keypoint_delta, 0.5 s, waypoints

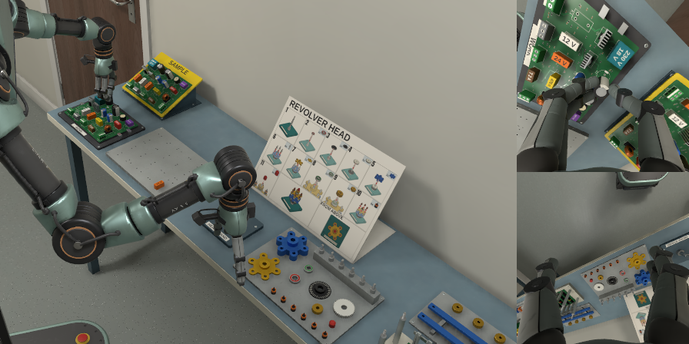R -1 1001 930, 0 100 0, -30 0 95, 126, tips 0 -75 146, 12 74 147, -12 74 147. L -442 1184 1802, 0 100 -3, 26 3 96, 15, tips 0 17 145, 12 -13 146, -12 -18 147. Base. Camera 1245, 4 64 77, 100 -6 0

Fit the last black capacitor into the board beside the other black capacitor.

R500500500500500500500500500 L500515500494499487501500517t500493497i500502499m500510497 B500500500
